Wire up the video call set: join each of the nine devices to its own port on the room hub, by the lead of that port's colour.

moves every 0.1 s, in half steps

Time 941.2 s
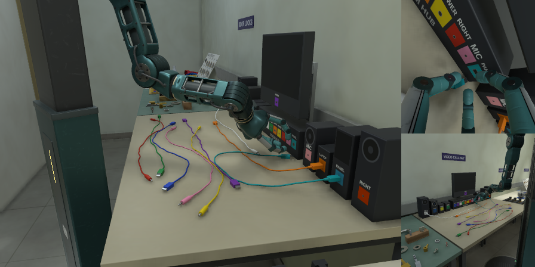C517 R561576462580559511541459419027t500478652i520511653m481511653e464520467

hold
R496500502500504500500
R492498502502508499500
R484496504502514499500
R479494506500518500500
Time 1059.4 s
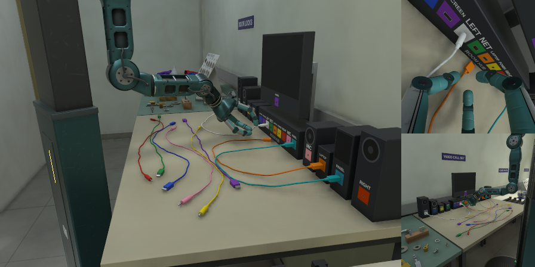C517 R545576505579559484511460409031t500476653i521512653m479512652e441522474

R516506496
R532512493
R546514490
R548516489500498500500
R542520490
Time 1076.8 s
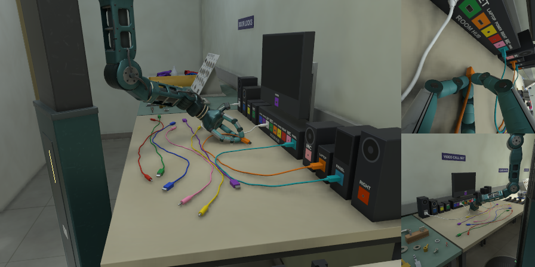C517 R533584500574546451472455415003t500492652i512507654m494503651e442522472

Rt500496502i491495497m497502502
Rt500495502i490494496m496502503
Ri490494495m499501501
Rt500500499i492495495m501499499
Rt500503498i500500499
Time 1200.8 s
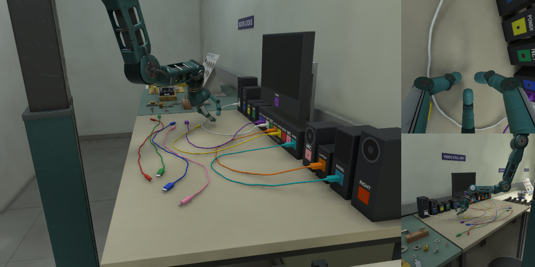C517 R514578559554582520568471433025t500479653i518510653m482510652e455520483

R503496501488500533500
R502500499488500533500
R502502499487500536500
R501504497487500536500
R499504498488500533500
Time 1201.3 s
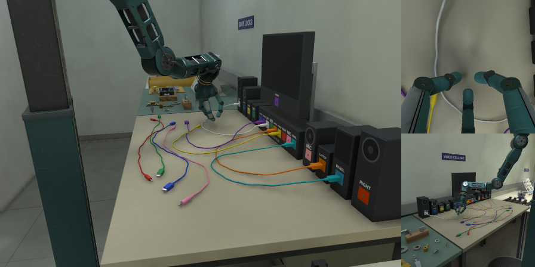C517 R513578558527596510575486435025t500479653i518510653m482510652e467515493

R498506496490500530500
R498508496491500527500
R500506496491500522500
R499506498493500517500
R499510498496500511500
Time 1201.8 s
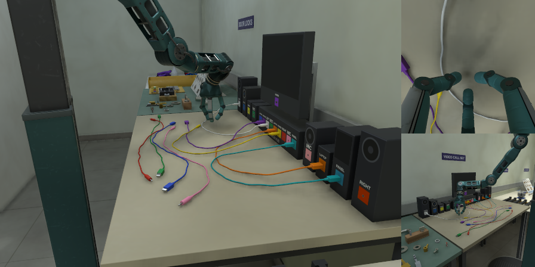C517 R512580557503600501577498436025t500479653i518510653m482510652e477508500

R499512498
R499510498
hold
hold
hold
Rt500504499i507504499m503499500
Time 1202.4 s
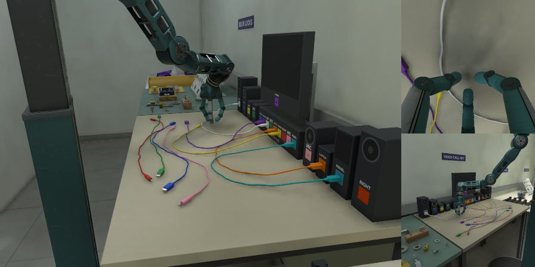C517 R512581557503600501577499436025t500479653i518510653m482510652e478507500

Ri506504499
Rt500503500i507504500
Ri509505501
Ri509505501
Ri507504500
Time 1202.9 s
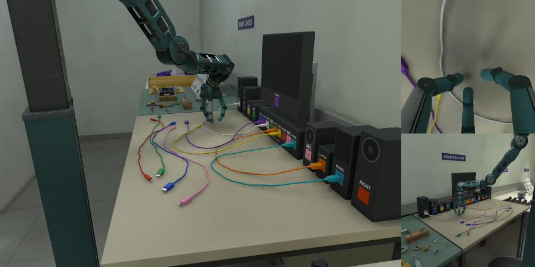C517 R512581557503600501577499436029t500482653i528516652m484509652e478507500

hold
Ri502501500
hold
hold
R500490500
R496480502500498500500
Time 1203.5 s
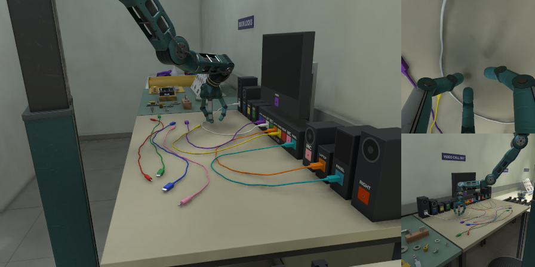C517 R512580557503600501577499436033t500482653i533519653m485509652e478507500

R482478505500492500500
R462480505500486500500
R442480509502478499500
R423482512502472499500
R413482515502468499500
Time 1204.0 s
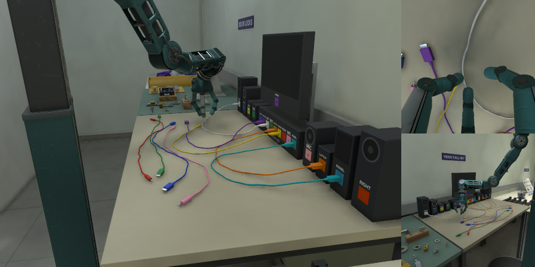C517 R503574558503600502584499446033t500482653i533519653m485509652e471511498

R409480515502466499500
R406478514502464499500
R405480512503464496500
R407480511504464498500
R408482508502466499500
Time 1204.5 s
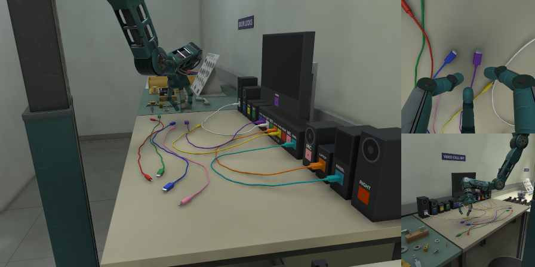C517 R479569562505600506597497475033t500482653i533519653m485509652e459515497

R417484508502470499500
R426488508502472499500
R441492507502478499500
R455496505502484499500
R476498501
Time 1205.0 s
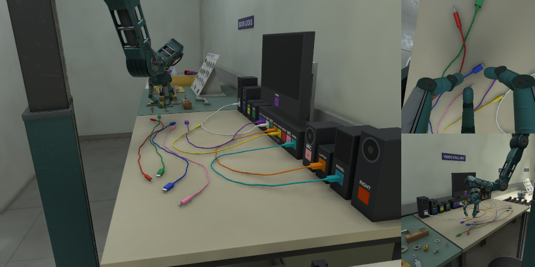C517 R458564564505599509600495500033t500482653i533519653m485509652e453516497

R493500499501496502500
R500502500
hold
hold
hold
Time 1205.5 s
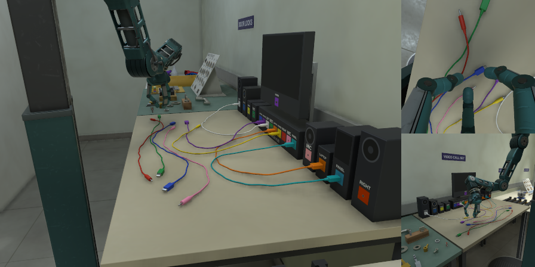C517 R457564564504599509600496502033t500482653i533519653m485509652e453516497

B500500497
B501500489
B502500477
B502500465
R504502500 B503500454
